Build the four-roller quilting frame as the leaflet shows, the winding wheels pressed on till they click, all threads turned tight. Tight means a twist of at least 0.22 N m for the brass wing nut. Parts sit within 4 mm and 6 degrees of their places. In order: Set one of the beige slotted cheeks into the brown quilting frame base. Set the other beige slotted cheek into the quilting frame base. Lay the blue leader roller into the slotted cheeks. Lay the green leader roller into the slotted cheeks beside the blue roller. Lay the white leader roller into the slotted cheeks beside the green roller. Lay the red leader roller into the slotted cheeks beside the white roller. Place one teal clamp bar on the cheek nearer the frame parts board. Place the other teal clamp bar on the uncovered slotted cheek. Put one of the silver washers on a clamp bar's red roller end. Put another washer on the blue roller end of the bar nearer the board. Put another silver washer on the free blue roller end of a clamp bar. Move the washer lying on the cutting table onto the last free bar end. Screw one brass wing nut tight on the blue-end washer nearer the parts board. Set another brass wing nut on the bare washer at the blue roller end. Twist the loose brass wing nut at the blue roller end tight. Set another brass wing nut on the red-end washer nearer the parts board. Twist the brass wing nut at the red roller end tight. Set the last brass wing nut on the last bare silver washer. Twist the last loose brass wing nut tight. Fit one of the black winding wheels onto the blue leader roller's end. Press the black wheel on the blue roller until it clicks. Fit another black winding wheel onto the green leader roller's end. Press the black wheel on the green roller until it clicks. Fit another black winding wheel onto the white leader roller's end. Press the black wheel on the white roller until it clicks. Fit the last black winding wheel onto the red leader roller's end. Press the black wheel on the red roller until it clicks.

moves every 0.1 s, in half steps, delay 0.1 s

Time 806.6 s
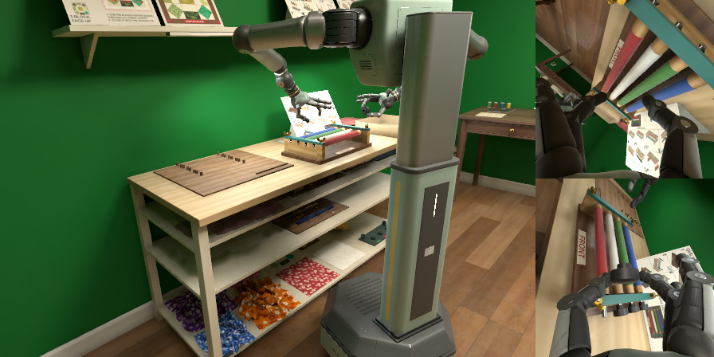C520 R629578704409539487461428558036t500473645i523577645m500526646r477577646e729506653 L550576670555582518420545539051t500535645i523399630m500467647r477400632e482487590

R597518554506500491500t500513496m500479493 L451530491493546560500
R568530544506500491500t500515495m500477492 L455532490493544558500
R533546528506500491500t500516495m500476492 L459534489494542554500
R497560512504498493500 L469526491495532540500
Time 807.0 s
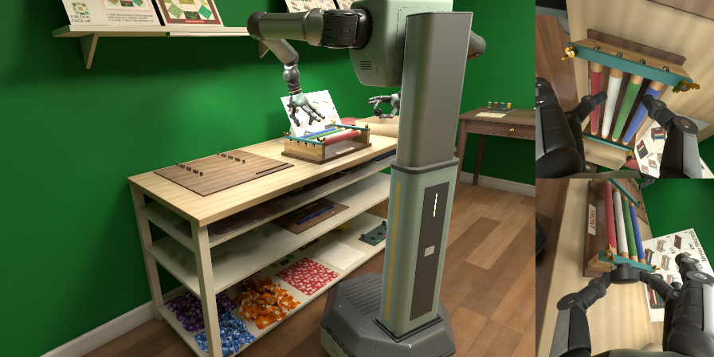C520 R647584715412545488456429555035t500473645i523577645m500526646r477577646e727505655 L540582668520598501425515564051t500535645i523399631m500467647r477400632e494475607

R475566501504500493500t500511497m500483495 L479518493498522528500
R470554496504500493500t500509498m500486496 L489512495499510514500
R480536496503500495500t500506498m500489497 L497510495
R488518499t500507498 L501506496500500502500
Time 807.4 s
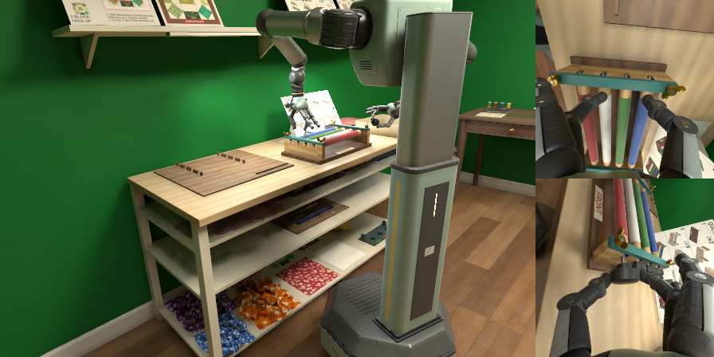C520 R643597717414550489453429552036t500473645i523577645m500526646r477577646e721511659 L535586667503600497432504574051t500535645i523399631m500467647r477400632e503473614

R494510501
Rt500508498m500488497
hold
Rt500509498
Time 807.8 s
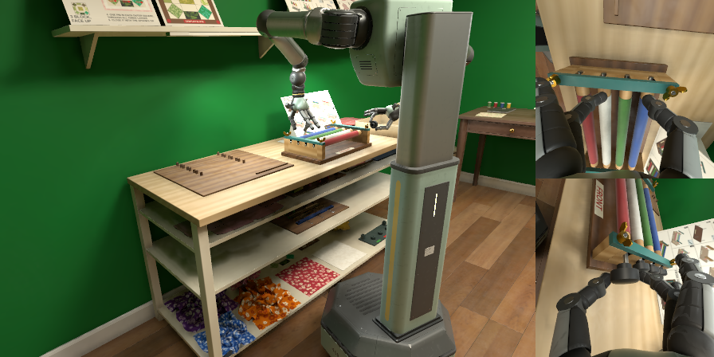C520 R642599717414550489452429552036t500472645i523577645m500526646r477577646e719513660 L536587667502600497432503574051t500535645i523399631m500467647r477400632e503474615

hold
R498498498
R495504503
R488510508
R481520514500502498500
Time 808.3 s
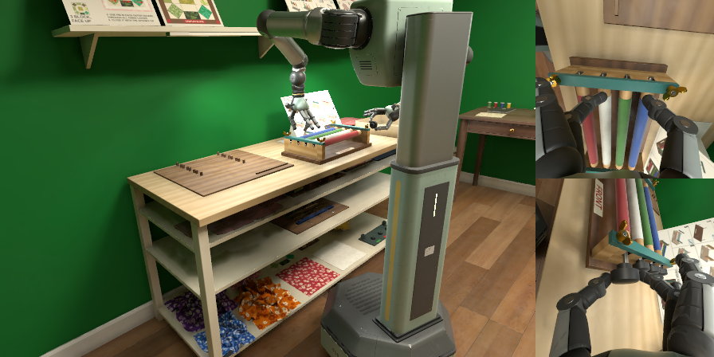C520 R642600718414550489452429552036t500473645i523577645m500526646r477577646e718513660 L536587667502600497432503574051t500535645i523399631m500467647r477400632e503474615

R473530519
R474530517
R475522513
R483512504 L499498496
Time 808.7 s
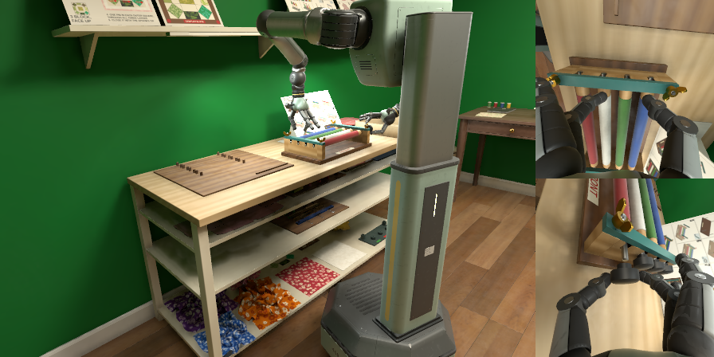C520 R636606722414551490452430553036t500473645i523577645m500526646r477577646e711518664 L536587667502600497432504574051t500535645i523399631m500467647r477400632e503474615

R490504498500502498500
R495500495
hold
hold
